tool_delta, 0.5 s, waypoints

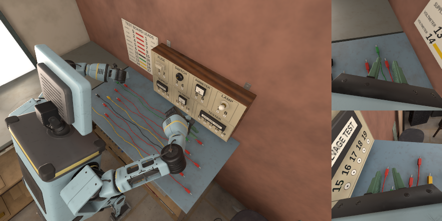R 180 985 543, 67 71 -22, -32 1 -95, 30. L -335 979 1022, -21 73 66, 95 -2 32, 32. Base. Camera 1099, 0 81 59, 100 0 0

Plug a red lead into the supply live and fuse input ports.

R476472563483499516500 L482519575523494479500 B500500500
